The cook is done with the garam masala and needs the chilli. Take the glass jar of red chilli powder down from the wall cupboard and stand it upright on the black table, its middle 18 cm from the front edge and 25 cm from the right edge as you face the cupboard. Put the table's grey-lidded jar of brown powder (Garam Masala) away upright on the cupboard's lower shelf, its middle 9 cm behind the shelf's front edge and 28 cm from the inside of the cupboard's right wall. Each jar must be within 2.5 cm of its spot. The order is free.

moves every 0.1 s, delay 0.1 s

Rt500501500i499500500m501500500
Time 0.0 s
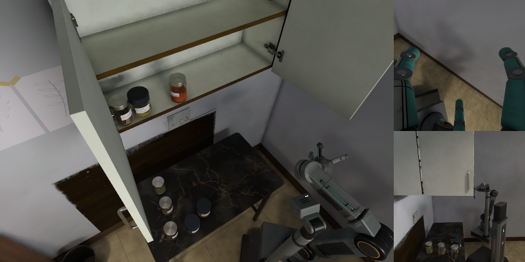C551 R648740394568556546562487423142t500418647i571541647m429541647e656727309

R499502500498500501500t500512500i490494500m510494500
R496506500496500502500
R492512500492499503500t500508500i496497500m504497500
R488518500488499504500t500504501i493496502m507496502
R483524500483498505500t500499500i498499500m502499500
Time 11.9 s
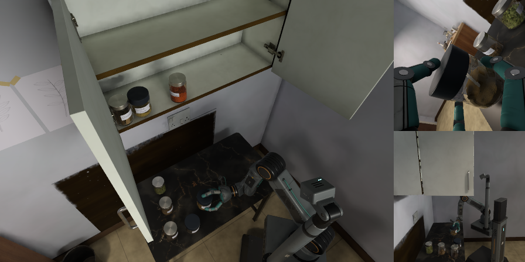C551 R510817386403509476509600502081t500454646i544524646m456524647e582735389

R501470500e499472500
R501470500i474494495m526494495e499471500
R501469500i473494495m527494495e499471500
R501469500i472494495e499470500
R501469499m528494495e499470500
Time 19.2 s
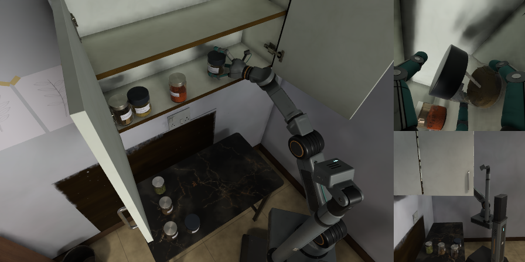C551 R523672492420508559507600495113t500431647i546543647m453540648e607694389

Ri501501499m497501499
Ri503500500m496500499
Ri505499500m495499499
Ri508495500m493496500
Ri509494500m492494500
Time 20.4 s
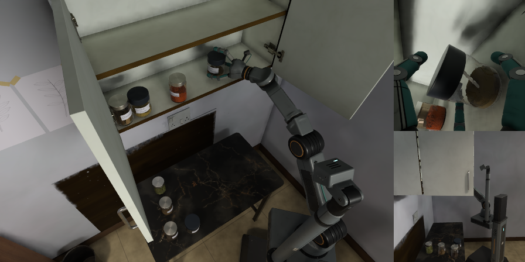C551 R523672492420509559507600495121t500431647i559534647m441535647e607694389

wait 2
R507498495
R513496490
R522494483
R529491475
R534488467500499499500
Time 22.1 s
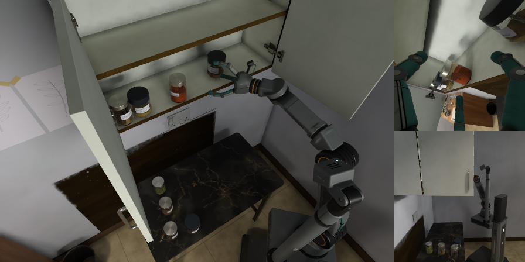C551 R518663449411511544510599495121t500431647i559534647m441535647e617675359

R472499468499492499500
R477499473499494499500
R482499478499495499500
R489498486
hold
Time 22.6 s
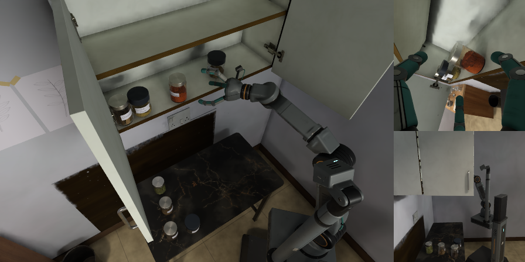C551 R508663439408513537512599495121t500431647i559534647m441535647e614675357

hold
R501499499
hold
hold
hold
R502499500
hold
R502499501
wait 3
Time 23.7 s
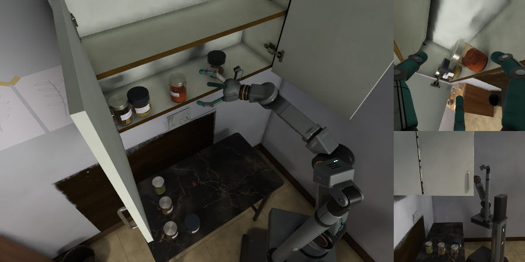C551 R507663438408513536512599495121t500431647i559534647m441535647e614675357

hold
R496502502t500506500i496498500m504497500
R489505506
R478509510m504497500
R470512514t500502500i497498500m503498500
R462513516
R458513518i496497500m505497500
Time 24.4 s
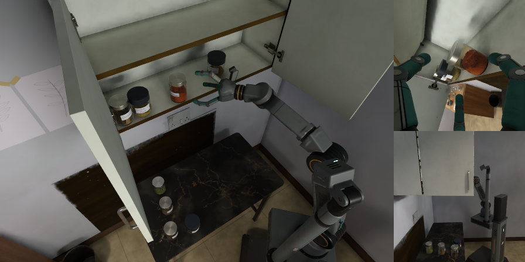C551 R500666442408513536512599495110t500437647i555532647m446531647e607679363

R458511518t500509500i486492500m515492500
R460508516t500502500i496498500m504498500
R468505513t500499500i504502500m495503500
R475503510
R482501507
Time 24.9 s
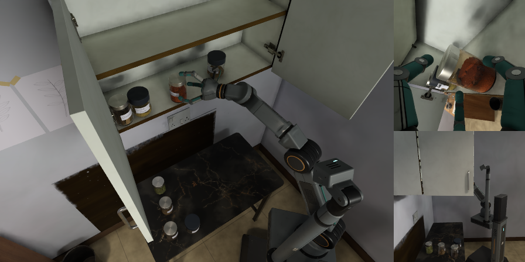C551 R486670448408514536513599495098t500440647i548528647m452528647e595688372

R488500505
hold
hold
hold
hold
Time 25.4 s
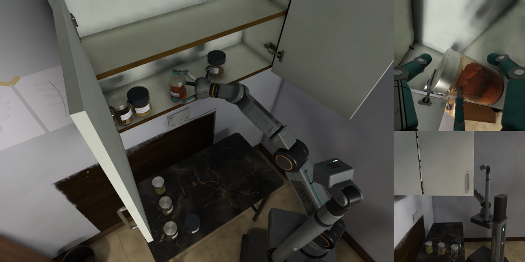C551 R480670450408513536512599495107t500438647i554531647m446531647e589695377

hold
Rt500514500i490495500m510494500
hold
Ri490495500m510494500
Ri492495500m504498500
Ri496498500m501500500
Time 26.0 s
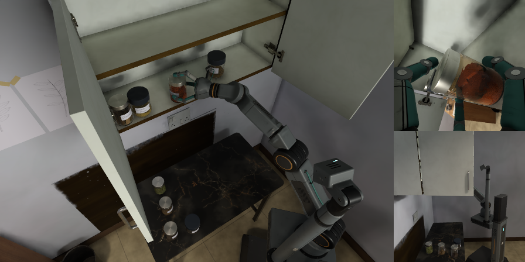C551 R480670450408513536512599495085t500451647i545526647m455526647e589695377

Rt500502500i501500500m499500500
Ri496498499m505497499
Rt500510498i485492497m516491498
Rt500518496i474485493m527485494
Rt500522494i468482490m532482491
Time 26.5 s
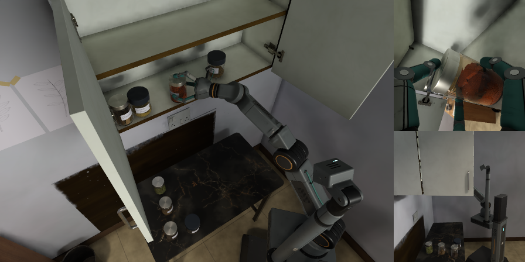C551 R480670450408513536512599495078t500456646i542523646m457524646e589695377

Rt500518496i473485493m528485493
Rt500498501i497500501m504499500
Rt500497501
Ri496501501m506499500
Ri494500500
Ri493500500m508498500
Rt500501500i492499500m509497500
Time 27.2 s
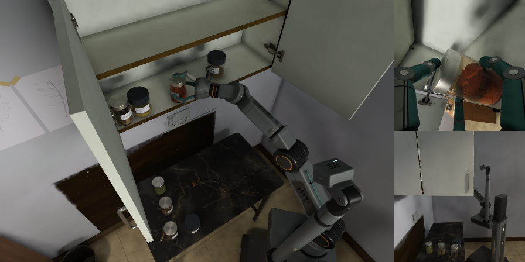C551 R480670450408513536512599495080t500454647i543523647m457524647e589695377

hold
Ri491499499m510497499
R503496499m511497499
R505492498i490499499m512496499
R512488495m513496499
R522485491i489498498m513495498
R531485487i488497498m514495498
R538487485i487496498m514495498
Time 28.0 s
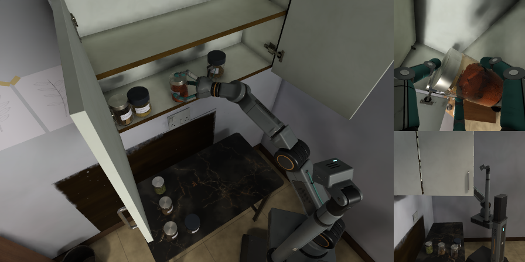C551 R482668449408513536512599495079t500455647i543525647m457524647e591693376

R538490485m515495498
R535493486i486495498
R528495489i485495498m516495498
Ri484494498m516495497
Rm517494497
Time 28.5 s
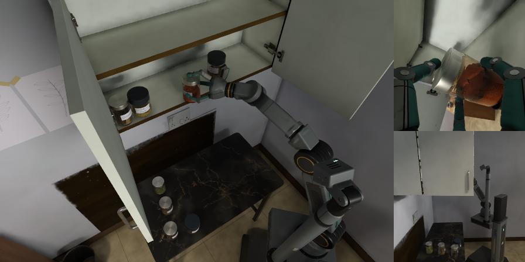C551 R496664444408513536512599495079t500455647i543525647m458524647e604682366

Ri483494497
R502498499i482494497m518494497
Ri481493497
Rm519495497
Ri480493497
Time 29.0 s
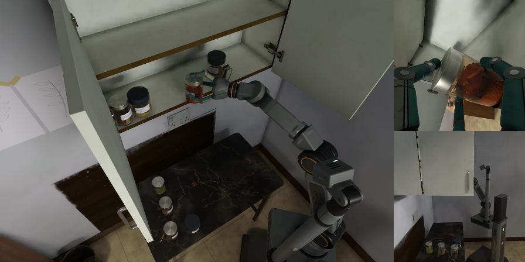C551 R497664443408513536512599495078t500455647i543524646m458523647e606680365

Rm520495496
R508499497i479493497
R517501493500499500500i478493496m521494496
R529505488500498500500
R539511485500497500500i477493496m522494496
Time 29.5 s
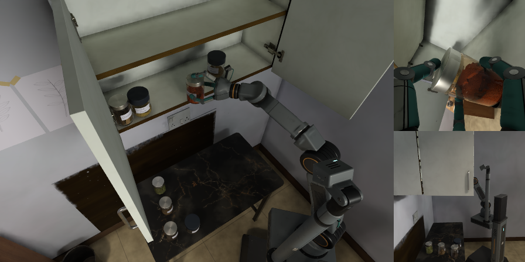C551 R501665442407513535512599495078t500455647i542523647m458523647e609678362

R544523483500495500500
R547535483500492500500i476493495m523494495
R546547485500490500500t500500499i475493495
R543555489500489500500m524494495
R539561494500490500500i474493495m525494495
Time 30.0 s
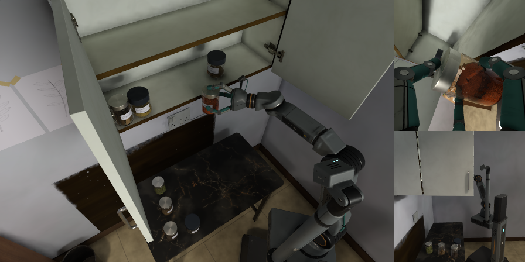C551 R518679435404513526513599496078t500455646i542523646m458523647e621673354

R534565499500491500500
R531567503500492500500i473493495m526494495
R528569506500492500500t500500501
R526570507500493500500i472493494m527494494
R524570508500494500500
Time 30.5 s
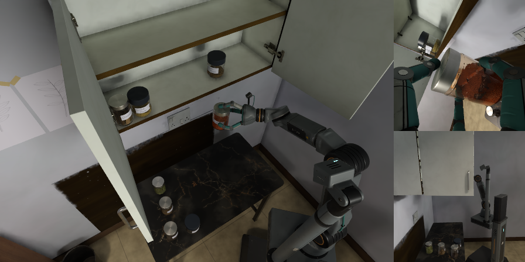C551 R529706436402513515513599498078t500454647i542523647m458523647e623674359

R523570507500495500500i471493494m528494494
R523570507500495500500
R524571506500495500500i470493494m529494494
R524571504500495500500m529494493
R524571503500496499500i470493493m530494493
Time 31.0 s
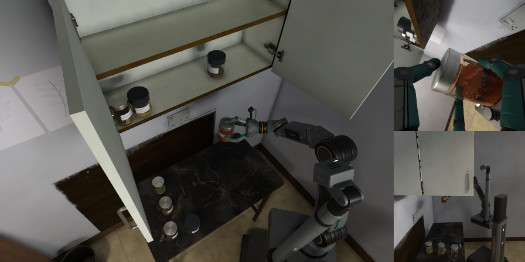C551 R537731439401513509513599499078t500454647i542523647m458523647e622678370

R524570502500496500500i469493493
R524570502500496500500m531494493
R524570502500496500500i468493492m531494492
R524570501m532494492
R524570500500497500500
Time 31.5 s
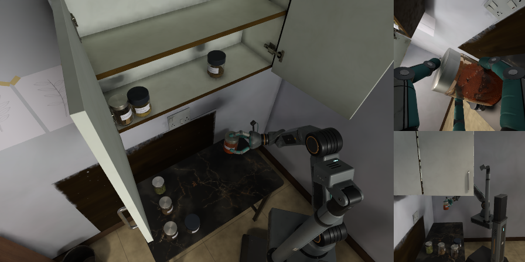C551 R547762440401513503513599500078t500454647i542523647m458523647e621691391

R524570500i467493492m533493492
R524571499500498500500
R524570499500498500500i466493491m534493491
R523570498
R524570498500498500500i465493491
